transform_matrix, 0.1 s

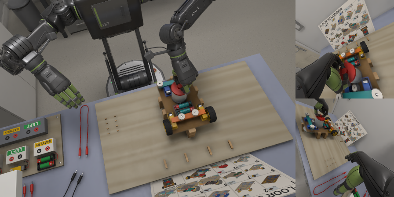R 479 -228 1071, 0 0 -100, 82 57 0, 96, tips 15 -12 123, 21 106 124, 4 106 125, -13 107 122, -28 104 102. L 550 184 995, -2 -4 -100, -97 -26 3, 7, tips 18 -31 107, 18 -60 108, 7 -45 63, -11 -43 56, -22 -41 51. Base. Camera 930 26 1712, -46 2 -89, 26 96 -11
right matrix: -0.570 0.822 -0.003 0.479 0.822 0.570 0.000 -0.228 0.002 -0.002 -1.000 1.071; gripper: 0.096; thumb: 0.015 -0.012 0.123; index: 0.021 0.106 0.124; middle: 0.004 0.106 0.125; ring: -0.013 0.107 0.122; little: -0.028 0.104 0.102
left matrix: 0.257 -0.966 -0.018 0.550 -0.966 -0.257 -0.042 0.184 0.036 0.028 -0.999 0.995; gripper: 0.007; thumb: 0.018 -0.031 0.107; index: 0.018 -0.060 0.108; middle: 0.007 -0.045 0.063; ring: -0.011 -0.043 0.056; little: -0.022 -0.041 0.051
base: 0.000 0.000 0.000

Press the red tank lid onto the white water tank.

right matrix: -0.570 0.821 -0.003 0.479 0.821 0.570 -0.001 -0.228 0.001 -0.003 -1.000 1.071
left matrix: 0.257 -0.966 -0.005 0.551 -0.965 -0.256 -0.058 0.183 0.055 0.020 -0.998 0.993; gripper: 0.000; thumb: 0.018 -0.039 0.103; index: 0.021 -0.048 0.102; ring: -0.011 -0.043 0.055
